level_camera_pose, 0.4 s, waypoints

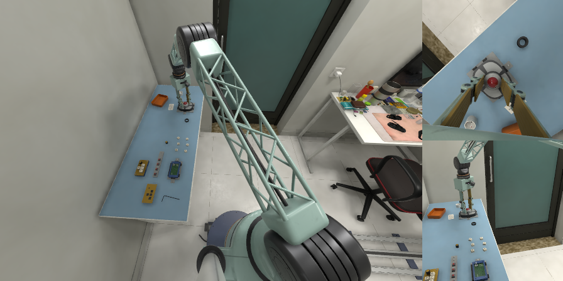R -216 792 914, 0 100 0, -78 0 -62, 53. Camera 845, 0 83 56, 100 0 0
R446698478500600500422500438053

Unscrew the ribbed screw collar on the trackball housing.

R446698478500600500422500437041
